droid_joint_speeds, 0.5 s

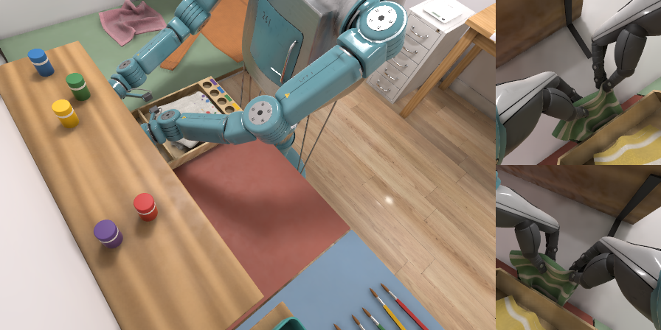R joints 38 13 -37 57 -35 6 79, 665 -88 121, 56 47 -68, 71 14 69, 0, tips 15 38 124, 22 50 126, 4 52 124. L joints 62 2 -96 50 -30 -42 123, 663 -22 105, 59 -23 -77, -79 2 -61, 0, tips 15 -36 126, 22 -51 126, 4 -50 126. Torso joints 351. Base. Camera 639 549 866, -36 -38 -85, -84 53 11

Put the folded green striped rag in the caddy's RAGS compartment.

[-0.14, 0.30, -0.30, 0.48, 0.16, -0.36, 0.15, 1.00, 0.000, 0.000, 0.000, 0.000, 0.000, 0.000, 0.000, 0.000, 0.000, -0.08, 0.17, 0.00, 0.44, 0.17, -0.19, -0.20, 1.00, 0.000, 0.000, 0.000, 0.000, 0.000, 0.000, 0.000, 0.000, 0.000, 0.000, 0.000, 0.000, 0.000]
